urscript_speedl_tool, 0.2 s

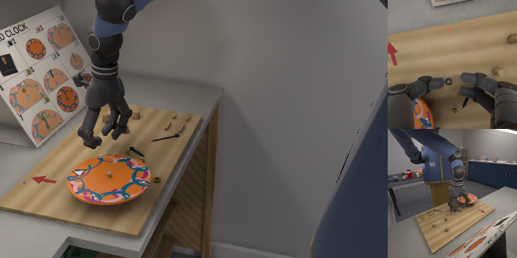R -206 579 975, -8 100 2, 47 2 88, 30, tips 0 -27 159, 15 25 160, -15 26 160. Base. Camera 631, 2 49 87, 100 -3 0

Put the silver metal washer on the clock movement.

speedl(in_tool([-0.034, -0.016, 0.026, -0.07, -0.25, -0.12]), a=5)
rq_move(204)
set_thumb([0.000, 0.000, 0.000])
set_index([0.000, 0.000, 0.000])
set_middle([0.000, 0.000, 0.000])
set_base([0.000, 0.000, 0.00])
